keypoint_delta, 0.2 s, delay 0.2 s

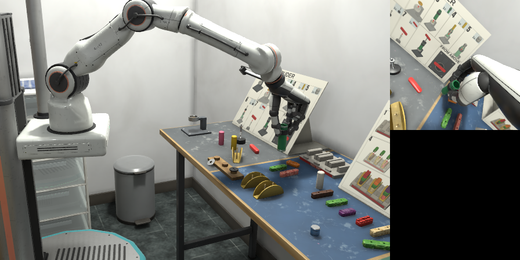R 314 436 1328, 0 100 0, 84 1 55, 26, tips 21 43 176, 34 92 178, 9 90 177, -14 59 81, -31 59 73. Base. Camera 549, 0 32 95, 100 -1 0

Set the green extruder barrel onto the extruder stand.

R500496500512500508487500491t502524492i498486496m500489496r499503499l501500500
